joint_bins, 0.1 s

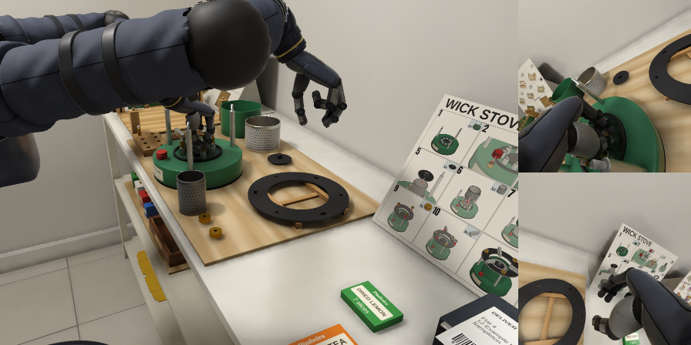R joints 109 43 -100 98 67 -87 84, 610 -241 226, 0 0 -100, 86 -51 -1, 29, tips 15 24 125, 24 69 125, 6 69 126, -10 40 66, -21 39 60. L joints 92 20 -101 116 50 -97 114, 491 34 100, 7 2 -100, -95 -29 -7, 1, tips 15 -38 124, 24 -52 126, 6 -56 125, -10 -42 59, -22 -41 54. Torso joints 635. Base. Camera 103 -832 479, 49 76 -43, 85 -53 2

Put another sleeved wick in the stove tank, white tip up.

128 128 128 128 128 128 128 77 128 128 128 128 128 128 128 128 128 128 128 128 128 128 128 128 128 128 128 128 128 128 0 128 131 129 128 128 128 128 126 129 128 128 128 128 128 128 128 128 128 128
